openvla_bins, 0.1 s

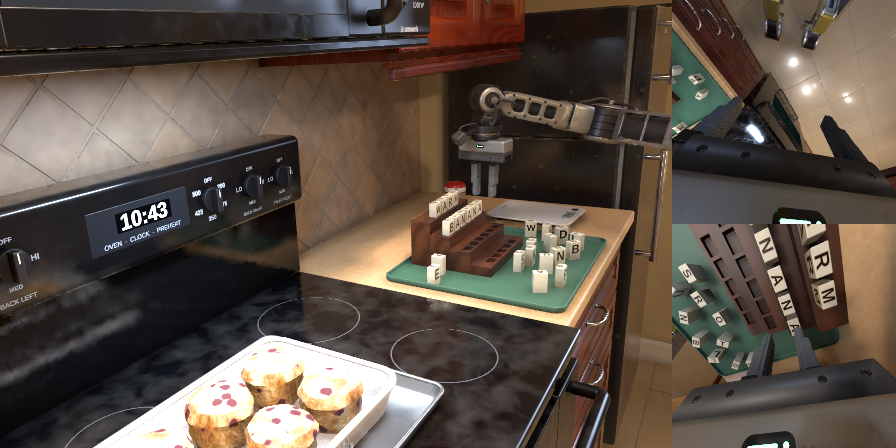R 343 -78 1331, 5 95 29, -75 -16 64, 29. L 557 -75 798, 6 95 29, 25 27 -93, 110. Camera 470, -6 -95 -29

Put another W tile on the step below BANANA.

146 131 129 131 161 139 66 128 128 128 128 128 128 255
